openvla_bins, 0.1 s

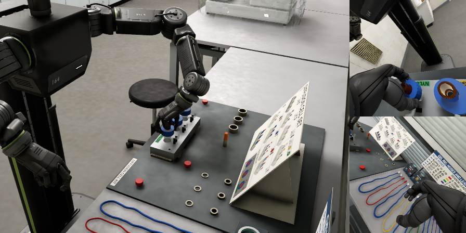R -288 157 810, -2 84 54, 99 11 -12, 42, tips 13 12 105, 20 66 105, 5 67 105, -8 33 55, -18 33 50. L -27 45 1241, -2 84 54, 97 -12 21, 40, tips 13 -13 105, 20 -64 105, 5 -65 105, -8 -35 47, -18 -35 43. Base. Camera 1602, 3 -84 -54

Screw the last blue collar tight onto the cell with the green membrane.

128 128 128 128 128 128 133 128 128 128 128 128 128 128 128 128 128 128 128 128 128 128 127 129 128 125 121 123 79 128 128 128 128 128 128 128 128 128 128 128 128 128 128 128 128 128 128
